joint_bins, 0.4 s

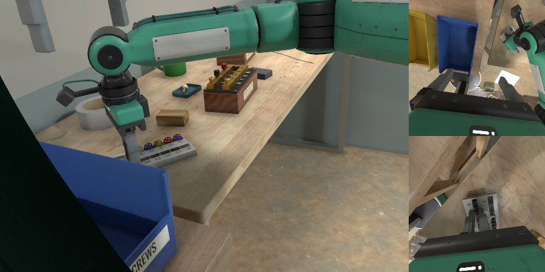R joints 86 40 -87 80 85 -90 -14, 695 -271 32, 2 -2 -100, 82 -58 3, 11. L joints 121 -1 -95 66 120 -98 68, 572 -113 315, 0 0 -100, 0 -100 0, 110. Torso joints 555. Camera 240 201 389, 46 -76 -46, -88 -47 -10

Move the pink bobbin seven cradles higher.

127 127 128 125 130 127 126 18 128 128 128 128 128 128 128 255 128
